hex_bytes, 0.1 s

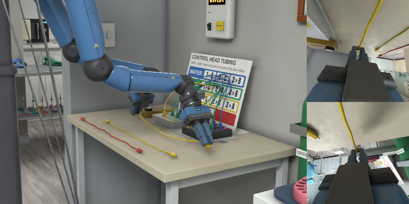R 179 408 1386, 32 76 -56, 87 0 50, 14. L -77 407 1838, -32 77 56, -87 0 -50, 14. Base. Camera 466, 0 20 98, 100 -1 0

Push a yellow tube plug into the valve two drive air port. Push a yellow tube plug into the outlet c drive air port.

7C683476D8238E882AFFF7907CB7857E28F07DBFEA800800800
